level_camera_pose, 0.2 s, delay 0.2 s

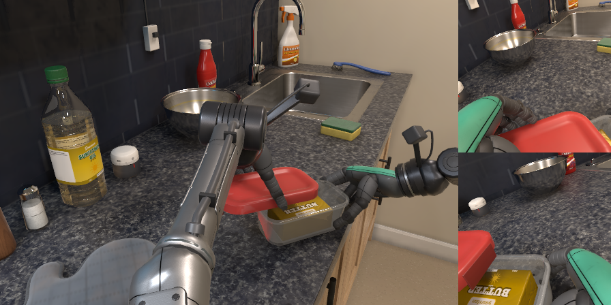R 170 405 558, -74 62 -26, -32 1 95, 69, tips 15 7 124, 23 93 126, 6 89 125, -10 43 56, -22 42 51. L 50 316 518, 38 90 22, 35 8 -93, 93, tips 15 11 123, 21 -95 126, 4 -101 125, -13 -101 122, -27 -100 105. Camera 429, -1 45 89, 100 3 0
R542601390426562474468501595069t500500500i500500500m500500500r500500500l500500500 L513579379538590522535508407093t500500500i500500500m500500500r500500500l500500500

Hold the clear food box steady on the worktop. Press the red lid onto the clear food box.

R542601390426561474467501595054t501514499i500494500m500491499l501499501 L526580384543586528534513407078t499495501m501503500l499502502
